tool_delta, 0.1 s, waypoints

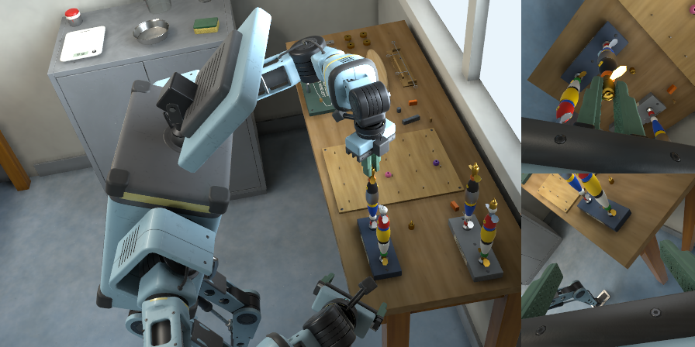R 36 1055 695, 28 60 75, 82 26 -51, 110. L 111 1022 1019, 0 100 1, 81 -1 59, 14. Base. Camera 2126, -11 70 71, 99 15 0

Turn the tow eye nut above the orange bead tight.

R500501500499501499500 L500500500500500499511 B499500500
